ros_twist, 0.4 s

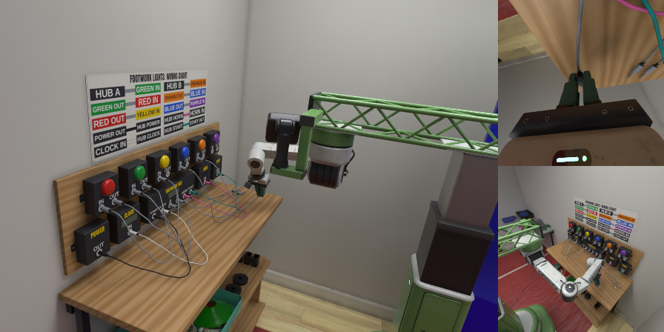R 668 -362 82, -5 -42 -91, 100 -6 -2, 14. Base. Camera 210 1095 753, 32 -89 -33, -92 -37 9

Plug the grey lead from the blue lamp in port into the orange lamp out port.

twist: {linear: {x: 0.114, y: 0.087, z: 0.217}, angular: {x: -0.09, y: 0.29, z: 1.57}}
gripper: {position: 0.000}
cmd_vel: {linear: {x: 0.000, y: 0.000}, angular: {z: 0.000}}
